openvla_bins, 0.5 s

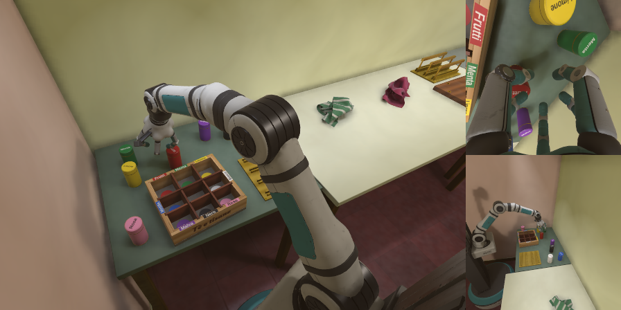R -273 -48 963, -26 45 85, -6 -89 45, 60, tips 0 -38 147, 36 -12 147, 22 31 146, -23 31 147, -36 -12 146. Base. Camera 786, 1 -70 -71

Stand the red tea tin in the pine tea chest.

162 131 131 128 134 135 97 128 128 128 128 128 128 128 128 128 128 128 128 128 128 128 128 128 128
